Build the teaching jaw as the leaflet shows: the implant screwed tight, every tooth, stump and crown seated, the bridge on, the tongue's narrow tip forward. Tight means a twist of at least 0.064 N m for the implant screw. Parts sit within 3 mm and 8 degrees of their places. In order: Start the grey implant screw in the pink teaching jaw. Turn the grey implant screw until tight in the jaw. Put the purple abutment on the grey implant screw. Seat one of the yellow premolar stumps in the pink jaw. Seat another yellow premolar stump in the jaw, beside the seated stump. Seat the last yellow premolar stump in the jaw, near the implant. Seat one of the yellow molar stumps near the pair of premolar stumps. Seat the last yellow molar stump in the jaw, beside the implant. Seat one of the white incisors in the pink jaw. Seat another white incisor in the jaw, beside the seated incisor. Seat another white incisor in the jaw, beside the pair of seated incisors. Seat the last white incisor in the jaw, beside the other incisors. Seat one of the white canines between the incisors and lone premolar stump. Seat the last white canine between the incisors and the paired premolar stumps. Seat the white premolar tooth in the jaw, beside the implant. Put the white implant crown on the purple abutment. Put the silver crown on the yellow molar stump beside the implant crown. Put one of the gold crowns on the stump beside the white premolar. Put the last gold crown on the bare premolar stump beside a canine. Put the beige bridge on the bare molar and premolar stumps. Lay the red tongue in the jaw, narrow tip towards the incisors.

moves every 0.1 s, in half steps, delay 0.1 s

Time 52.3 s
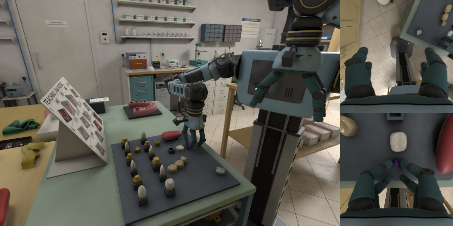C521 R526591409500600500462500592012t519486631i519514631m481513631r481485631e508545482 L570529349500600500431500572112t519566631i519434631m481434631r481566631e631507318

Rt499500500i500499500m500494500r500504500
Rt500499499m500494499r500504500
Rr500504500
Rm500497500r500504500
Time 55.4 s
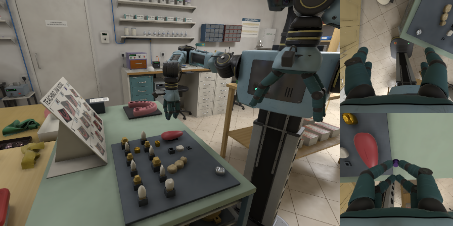C521 R502576448501600500467501594009t519487631i519512631m481505631r481492631e527507520 L570529349500600500431500572112t519566631i519434631m481434631r481566631e631507318

R432498618502508501500
R432498618502508501500
R432498618502506501500
R432498618502506501500
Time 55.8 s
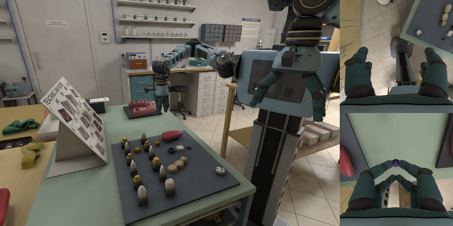C521 R488575471501600499472501596009t519487631i519511631m481505631r481492631e539498525 L570529349500600500431500572112t519566631i519434631m481434631r481566631e631507318

R432498618502506501500
R432498618502508501500
R432498618e496514503
R432498618502506501500
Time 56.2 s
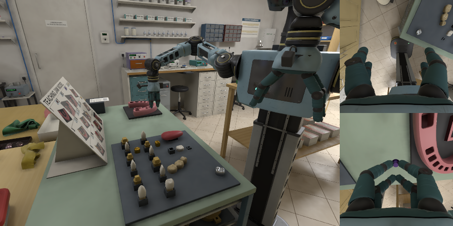C521 R476575491501600499476501597009t519487631i519511631m481505631r481492631e541498526 L570529349500600500431500572112t519566631i519434631m481434631r481566631e631507318

R432498618502506501500
R430498617503508504500
R433500616
R437502609503504502500
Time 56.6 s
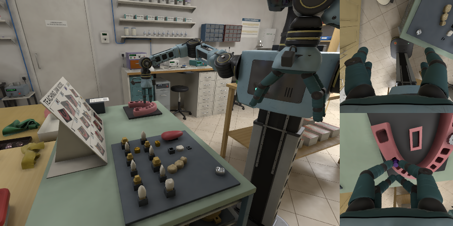C521 R464575511501600499479501598009t519487631i519511631m481505631r481492631e537502525 L570529349500600500431500572112t519566631i519434631m481434631r481566631e631507318

R441504602
R449506588502502501500
R456508571
R469510551
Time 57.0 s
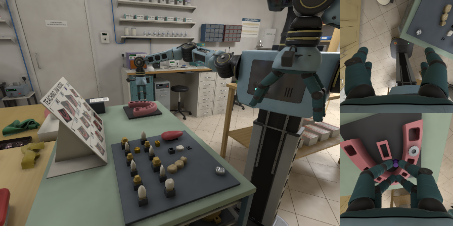C521 R455576527501600499481501598009t519487631i519511631m481505631r481492631e530507522 L570529349500600500431500572112t519566631i519434631m481434631r481566631e631507318

R480512532
R491510516
hold
R502500501
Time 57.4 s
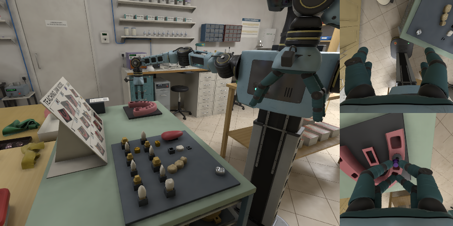C521 R450577534500600499481501598009t519487631i519511631m481505631r481492631e525512519 L570529349500600500431500572112t519566631i519434631m481434631r481566631e632507318

hold
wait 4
R504498497
hold
hold
